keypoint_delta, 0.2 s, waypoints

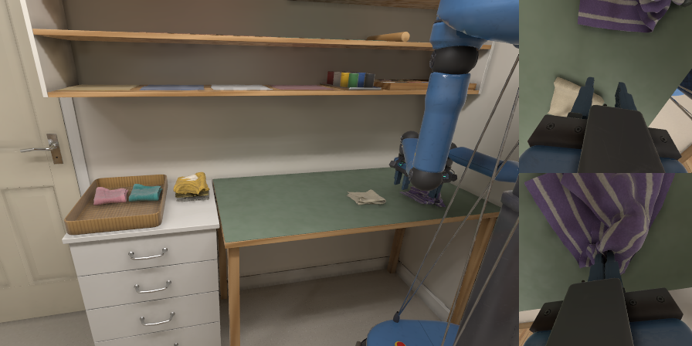R 826 578 1248, -1 100 6, 98 0 20, 6. L 663 526 1246, 7 99 15, 34 12 -94, 38. Base. Camera 620, 1 36 93, 100 -2 0

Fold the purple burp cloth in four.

R502511500504501501496501499 L505504483495501499504500502 B500500500
